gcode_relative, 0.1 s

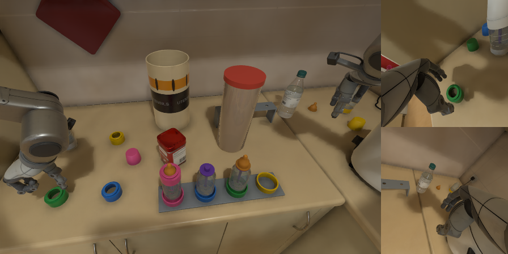R 514 -496 224, 0 0 -100, 70 -71 0, 45, tips 14 20 134, 26 81 136, 7 82 135, -11 44 71. L 463 347 79, 0 0 -100, -6 -100 0, 71, tips 11 -7 134, 26 -94 135, 7 -94 135, -11 -44 71. Base. Head -8 42. Camera 138 -12 545, 73 -10 -67, -14 -99 0

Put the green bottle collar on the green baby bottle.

T1 G91 G1 X0.0 Y0.0 Z0.0 A0.0 B0.0 C0.0 S45.3
T2 G91 G1 X0.7 Y0.9 Z-3.4 A0.1 B0.2 C0.5 S71.7
